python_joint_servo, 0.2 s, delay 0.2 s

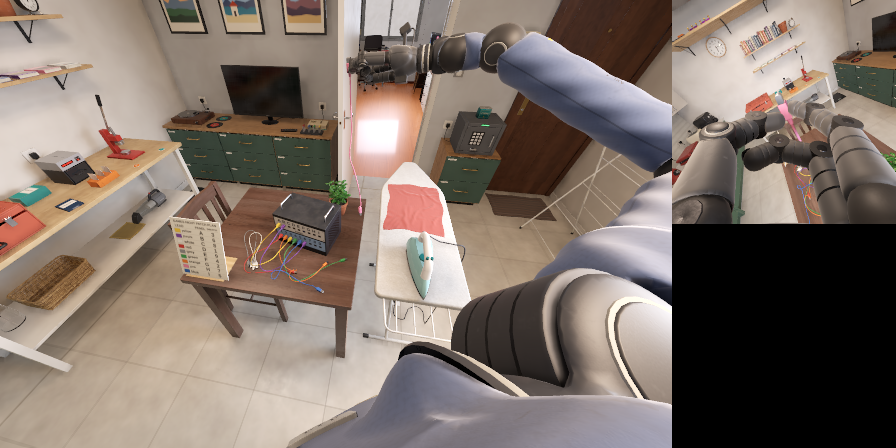R joints 110 93 -90 113 -29 19 -147, 759 -524 1590, 79 58 -19, 43 -75 -50, 0, tips 0 -10 167, 15 14 177, -15 -25 119. Torso joints 917. Base. Camera 119 -58 1738, 61 -39 -69, -54 -84 -1
arm.servo_j([1.922, 1.630, -1.578, 1.965, -0.499, 0.331, -2.568])
arm.gripper.move(0.000)
arm.move_thumb(0.000, -0.010, 0.167)
arm.move_index(0.015, 0.014, 0.177)
arm.move_middle(-0.015, -0.025, 0.119)
torso.move(0.917)
base.move(0.000, 0.000, 0.000)

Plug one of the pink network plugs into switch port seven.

arm.servo_j([1.922, 1.634, -1.577, 1.966, -0.499, 0.334, -2.569])
arm.move_thumb(0.000, 0.000, 0.161)
arm.move_index(0.015, -0.002, 0.171)
arm.move_middle(-0.015, -0.025, 0.120)
base.move(-0.001, 0.000, 0.000)
